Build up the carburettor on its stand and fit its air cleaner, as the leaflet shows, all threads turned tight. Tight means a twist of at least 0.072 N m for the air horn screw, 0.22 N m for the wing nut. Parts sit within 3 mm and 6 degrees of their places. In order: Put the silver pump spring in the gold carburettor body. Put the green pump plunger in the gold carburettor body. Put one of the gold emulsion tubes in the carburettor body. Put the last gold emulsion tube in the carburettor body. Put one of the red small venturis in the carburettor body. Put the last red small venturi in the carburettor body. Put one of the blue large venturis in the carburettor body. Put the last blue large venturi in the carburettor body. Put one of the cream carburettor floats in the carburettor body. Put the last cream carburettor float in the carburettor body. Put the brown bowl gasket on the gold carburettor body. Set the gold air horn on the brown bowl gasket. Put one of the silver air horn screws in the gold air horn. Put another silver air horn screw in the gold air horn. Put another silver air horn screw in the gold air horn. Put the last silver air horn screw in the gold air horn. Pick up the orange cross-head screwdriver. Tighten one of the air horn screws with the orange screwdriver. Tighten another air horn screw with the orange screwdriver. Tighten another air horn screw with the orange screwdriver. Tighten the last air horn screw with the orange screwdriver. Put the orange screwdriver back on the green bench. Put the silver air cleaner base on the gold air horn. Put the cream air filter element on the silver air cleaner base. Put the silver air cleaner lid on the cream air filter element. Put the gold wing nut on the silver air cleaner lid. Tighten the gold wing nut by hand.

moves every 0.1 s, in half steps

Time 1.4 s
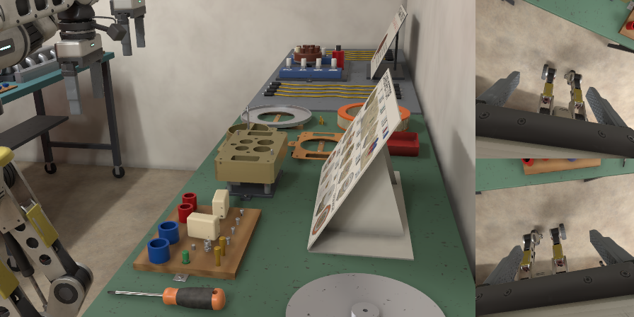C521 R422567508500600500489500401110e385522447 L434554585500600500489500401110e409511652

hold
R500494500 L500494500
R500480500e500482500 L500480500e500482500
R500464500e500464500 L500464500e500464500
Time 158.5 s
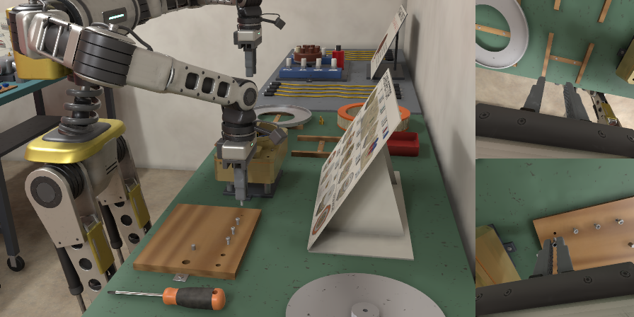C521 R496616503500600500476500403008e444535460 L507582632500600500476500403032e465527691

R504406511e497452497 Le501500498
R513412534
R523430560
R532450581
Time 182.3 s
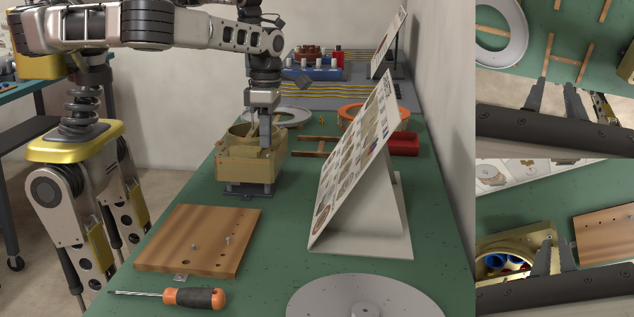C521 R509597522498600496476495403015e459525476 L507582632500600500476500403032e465526691

R462526414503500500500e449500440
R462538414e444508442
R462540414503500500500
R460540413
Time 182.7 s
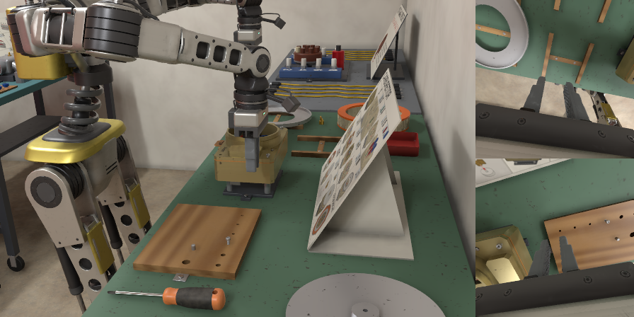C521 R501604502499600498476498403018e447527462 L507582632500600500476500403032e465526691

R459542412501500498500
R462540414501500498503
R460542413503500500500
R464540421
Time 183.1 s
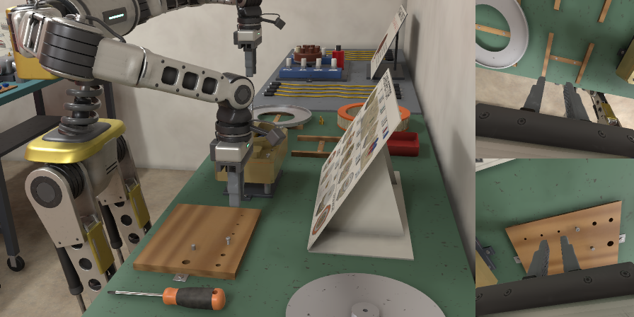C521 R493613483500600500476500403021e433532453 L507582632500600500476500403032e465526691

R474538443
R485532467500500500500
R493516486
R500504497
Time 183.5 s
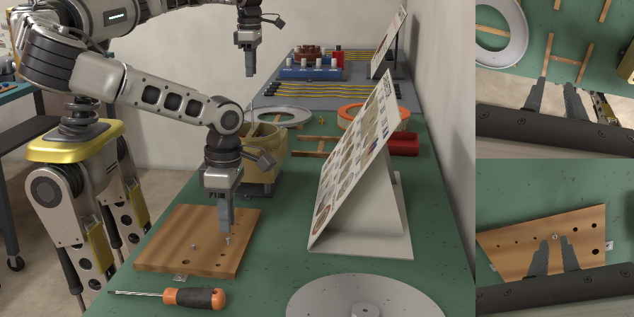C521 R489620474500600500476500403021e428534451 L507582632500600500476500403032e465526691

hold
hold
R500512500
R500524500
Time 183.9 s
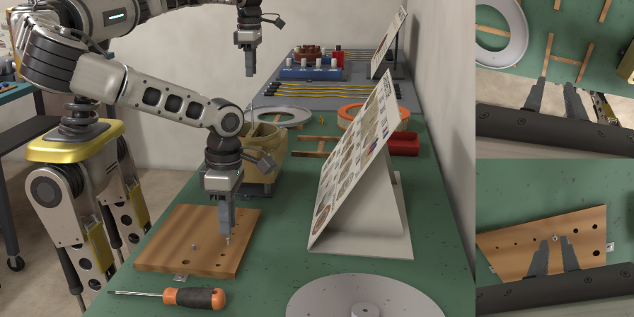C521 R489622474500600500476500403021e428535451 L507582632500600500476500403032e465526691

R500528500
R500524500e507504504
R500514500
R502504501
